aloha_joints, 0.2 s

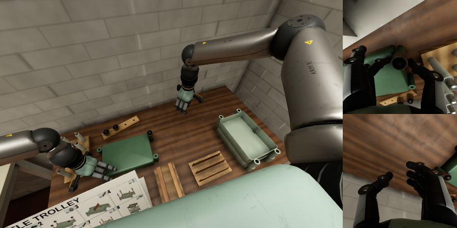R joints 105 34 -123 92 -65 11 21, 572 -231 192, 1 0 -100, -59 81 0, 30, tips 0 -25 145, 23 23 146, 0 23 146, -23 23 146. L joints 88 56 -120 120 -61 -14 37, 387 272 84, -2 -4 -100, 38 93 -4, 35, tips 0 26 143, 23 -79 145, 0 -27 146, -23 -80 145. Torso joints 733. Base. Camera 127 -20 753, 59 -17 -79, -28 -96 0
[1.541, 0.986, -2.094, 2.093, -1.067, -0.249, 0.650, 0.28, 0.000, 0.026, 0.143, 0.023, -0.079, 0.145, 0.000, -0.027, 0.146, -0.023, -0.080, 0.145, 1.833, 0.593, -2.142, 1.601, -1.133, 0.197, 0.359, 0.24, 0.000, -0.025, 0.145, 0.023, 0.023, 0.146, 0.000, 0.023, 0.146, -0.023, 0.023, 0.146, 0.733, 0.000, 0.000, 0.000]

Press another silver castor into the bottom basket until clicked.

[1.543, 0.985, -2.092, 2.094, -1.070, -0.246, 0.652, 0.39, 0.000, 0.035, 0.144, 0.023, -0.091, 0.138, 0.000, -0.035, 0.146, -0.023, -0.092, 0.138, 1.833, 0.593, -2.142, 1.601, -1.133, 0.196, 0.359, 0.24, 0.000, -0.025, 0.145, 0.023, 0.023, 0.146, 0.000, 0.023, 0.146, -0.023, 0.023, 0.146, 0.733, 0.000, 0.000, -0.001]
